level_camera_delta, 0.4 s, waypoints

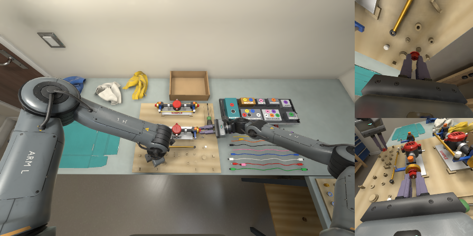R 139 703 235, -93 36 0, 0 0 100, 16. L -118 707 79, -20 97 -11, 46 -1 -89, 16. Base. Head 0 66. Camera 767, 0 91 41, 100 0 0

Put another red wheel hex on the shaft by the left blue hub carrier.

R497500500500500500484 L475483547520516451484 B500500500
